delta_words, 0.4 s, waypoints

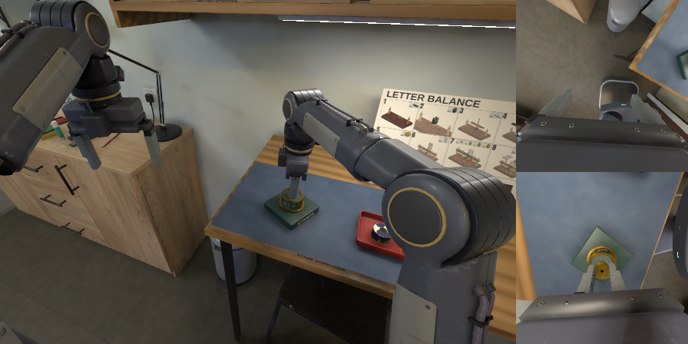R 94 408 473, 0 100 0, -16 0 -99, 25. L -260 262 387, 0 100 0, 100 0 3, 110. Base. Camera 498, 0 60 80, 100 0 0

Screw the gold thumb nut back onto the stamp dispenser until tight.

R left 1 down 1 cw 36 open 13 L right 0 tipaway 0 B500500500
